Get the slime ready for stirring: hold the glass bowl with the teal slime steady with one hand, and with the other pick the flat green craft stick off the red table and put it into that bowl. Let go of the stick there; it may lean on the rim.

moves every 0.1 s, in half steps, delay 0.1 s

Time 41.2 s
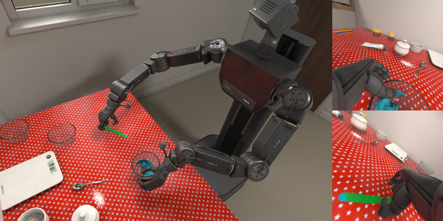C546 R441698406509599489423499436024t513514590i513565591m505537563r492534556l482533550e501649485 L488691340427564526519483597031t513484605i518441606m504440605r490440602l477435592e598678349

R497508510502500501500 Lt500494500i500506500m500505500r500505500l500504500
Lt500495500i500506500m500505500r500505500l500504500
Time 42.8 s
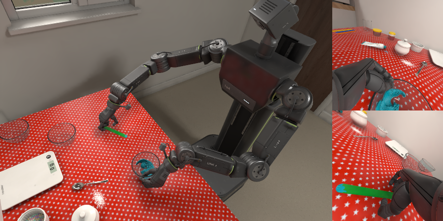C546 R441702408509599490423500436024t513514590i513565591m505537563r492534556l482533550e502650486 L488692340428564526519483597000t513468604i518457605m503457605r489460603l477460592e599678350

R504508501
R502506501
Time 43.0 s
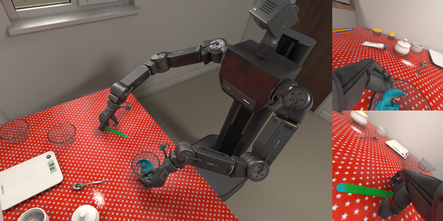C546 R441703408509599489423500436024t513514590i513565591m505537563r492534556l482533550e502650486 L488692340428564526519483597000t513468605i518457605m503457605r489460603l477460592e599678350

R502508501
R502508501
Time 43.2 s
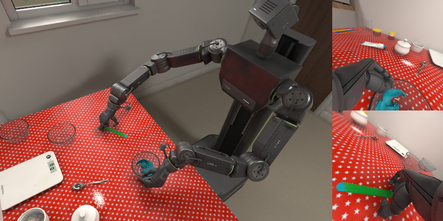C546 R441704408509599489423500436024t513514590i513565591m505537563r492534556l482533550e502651486 L488692340428564526519483597000t513468605i518457605m503457605r489460603l477460592e599678350

R504508501
R504508501 Lr501503498
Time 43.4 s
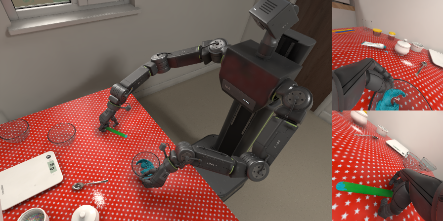C546 R441705408509599489423500436024t513514590i513565591m505537563r492534556l482533550e502651486 L488692340428564526519483597000t513468605i518457605m503457605r489460603l477460592e599678350

R502506501
R502506501
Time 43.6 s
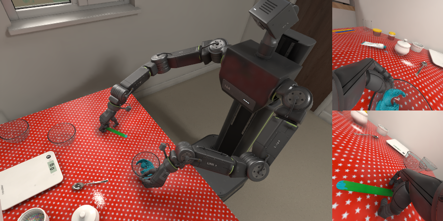C546 R441706408509599489423500436024t513514590i513565591m505537563r492534556l482533550e502651486 L488692340428564526519483597000t513468605i518457605m503457605r489460602l477460592e599678350

R502498501
hold
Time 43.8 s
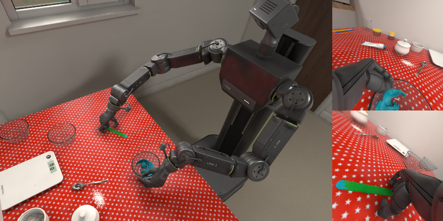C546 R441706408509599489423500436024t513514590i513565591m505537563r492534556l482533550e502652486 L488692340427564526519483597000t513468605i518457605m503457605r489460602l477460592e599678350

Rt500500501
hold
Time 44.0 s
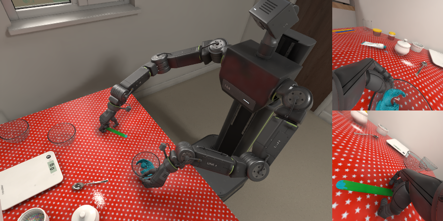C546 R441706408509599489423500436024t513514590i513565591m505537563r492534556l482533550e502652486 L488692340428564526519483597000t513468605i518457605m503457605r489460602l477460592e599678350

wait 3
R502502501
hold
Rt500499500
hold
hold
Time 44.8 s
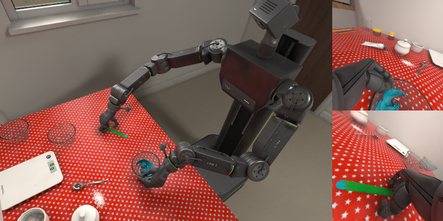C546 R441706408509599489423500436024t514514590i513565591m505537563r492534556l482533550e502652486 L488692340427564526519483597000t513468605i518457605m503457605r489460602l477460592e599678350

Rt500504501i500495501
hold
Rt500504500
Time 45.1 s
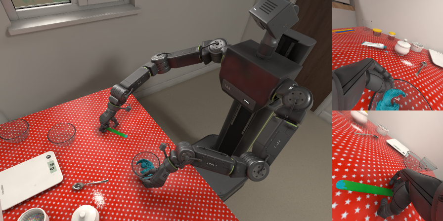C546 R441706408509599489423500436023t514514590i513564591m505537563r492534556l482533550e502652486 L488692340427564526519483597000t513468605i518457605m503457605r489460602l477460592e599678350

R502500499t500503500i500495500
Ri501495500
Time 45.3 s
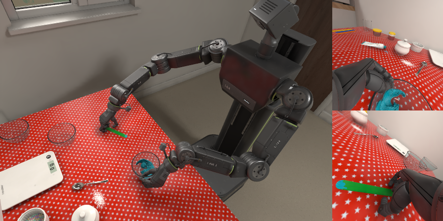C546 R441706408509599489423500436019t514517591i514560592m505537563r492534556l482533550e502652486 L488692340427564526519483597000t513468605i518457605m503457605r489460602l477460592e599678350

Rt500502500
R504500501t501503500i501495500
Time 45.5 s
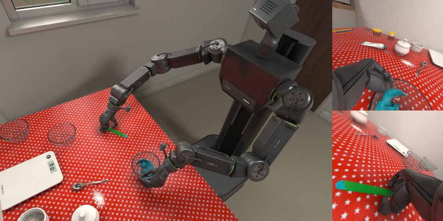C546 R441706408509599489423500436016t514519590i514557592m505537563r492534556l482533550e502652486 L488692340427564526519483597000t513468605i518457605m503457605r489460602l477460592e599678350

Rt501504500i501495500 Lt502486495m500502500
Ri500495500
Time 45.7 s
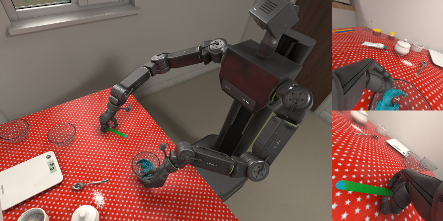C546 R441706408509599489423500436013t514520590i515555592m505537563r492534556l482533550e502652486 L488692340427564526519483597000t513468605i518457605m503457605r489460602l477460592e599678350

Rt500504500i500495500
Ri500495500
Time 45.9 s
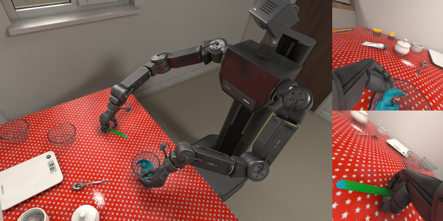C546 R441706408509599489423500436009t514522590i515552592m505537563r492534556l482533550e502652486 L488692340427564526519483597000t513468605i518457605m503456605r489460602l477460592e599678350

R502502501t500504500i500495500
Rt500501500i500498499r500500499
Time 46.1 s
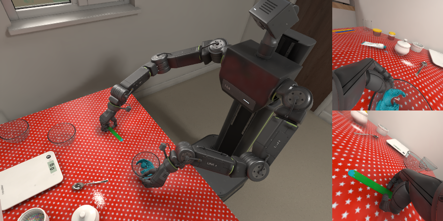C546 R441706408509599489423500436007t514524590i515550592m505537563r492534556l482533550e502652486 L488692340428564526519483597000t513468605i518457605m503457605r489460602l477460592e599678350

R502502501t500504498i501496497m500500498r500500498l500500498
Rt501507496i502493495m500500497r500500497
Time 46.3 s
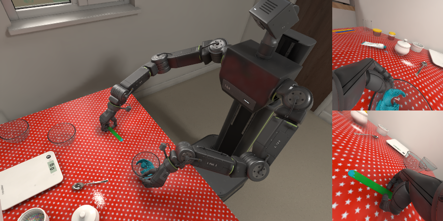C546 R441706408509599489423500436007t514524591i515550592m505537563r492534556l482533550e502652486 L488692340427564526519483597000t513468605i518457605m503457605r489460602l477460592e599678350

R502500499t501508496i502492495l501500498
Rt500508497i501490495m500500497r500500498l501500498
